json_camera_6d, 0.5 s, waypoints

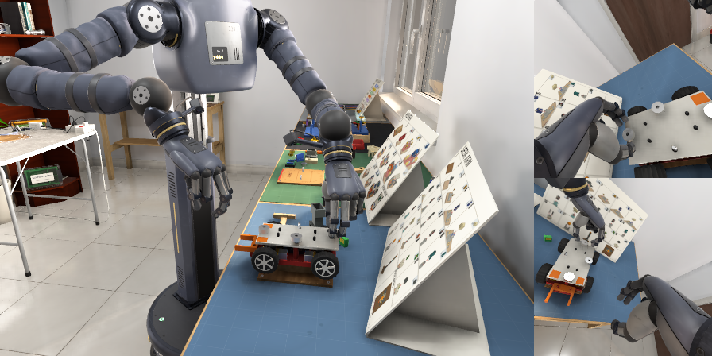R -111 53 680, 0 94 33, 86 17 -48, 36, tips 15 21 124, 24 72 125, 6 72 125, -10 40 66, -21 40 59. L 139 103 767, -3 95 31, -9 -31 95, 37, tips 15 -20 125, 24 -73 125, 7 -72 125, -10 -41 64, -22 -40 58. Base. Camera 1216, 0 -94 -33
{"right": {"position": [-0.111, 0.053, 0.680], "rotation": [0.511, -0.287, 0.810, 0.860, 0.171, -0.481], "gripper": 0.036, "thumb": [0.015, 0.021, 0.124], "index": [0.024, 0.072, 0.125], "middle": [0.006, 0.072, 0.125], "ring": [-0.010, 0.040, 0.066], "little": [-0.021, 0.040, 0.059]}, "left": {"position": [0.139, 0.103, 0.767], "rotation": [-0.996, 0.002, -0.089, -0.085, -0.315, 0.945], "gripper": 0.037, "thumb": [0.015, -0.020, 0.125], "index": [0.024, -0.073, 0.125], "middle": [0.007, -0.072, 0.125], "ring": [-0.010, -0.041, 0.064], "little": [-0.022, -0.040, 0.058]}, "base": [0.000, 0.000, 0.000]}

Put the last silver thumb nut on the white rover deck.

{"right": {"position": [-0.111, 0.053, 0.680], "rotation": [0.511, -0.287, 0.810, 0.860, 0.171, -0.481], "gripper": 0.036, "thumb": [0.016, 0.021, 0.124], "index": [0.024, 0.072, 0.125], "middle": [0.006, 0.073, 0.125], "ring": [-0.010, 0.040, 0.066], "little": [-0.021, 0.040, 0.058]}, "left": {"position": [0.139, 0.090, 0.762], "rotation": [-0.996, 0.002, -0.090, -0.086, -0.316, 0.945], "gripper": 0.038, "thumb": [0.015, -0.019, 0.125], "index": [0.024, -0.072, 0.125], "middle": [0.007, -0.072, 0.125], "ring": [-0.010, -0.040, 0.066], "little": [-0.021, -0.039, 0.060]}, "base": [0.000, 0.000, 0.000]}
